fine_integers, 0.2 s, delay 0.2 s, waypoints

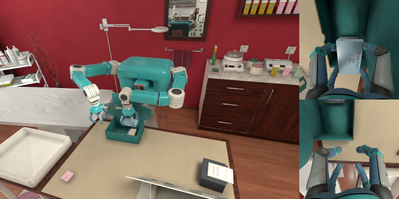R 506 -145 174, -2 1 -100, 78 -63 -2, 51, tips 0 -32 123, 32 0 123, 0 32 123, -32 0 123. L 431 26 132, 0 0 -100, -63 -77 0, 77, tips 0 47 123, 42 0 123, 0 -44 123, -45 0 123. Base. Camera 1104 423 817, -78 -29 -56, -32 95 -4
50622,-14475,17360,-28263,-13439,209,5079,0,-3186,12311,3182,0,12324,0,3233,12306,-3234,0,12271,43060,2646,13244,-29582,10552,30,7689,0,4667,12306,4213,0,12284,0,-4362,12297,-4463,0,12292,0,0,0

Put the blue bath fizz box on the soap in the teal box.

50547,-14520,17391,-28273,-13404,188,5123,0,-3211,12279,3204,0,12308,0,3245,12319,-3260,0,12273,43090,2545,11552,-29599,10548,4,6258,0,3344,12125,1813,200,11684,-200,-1862,11697,-1763,200,11692,-72,-1,1
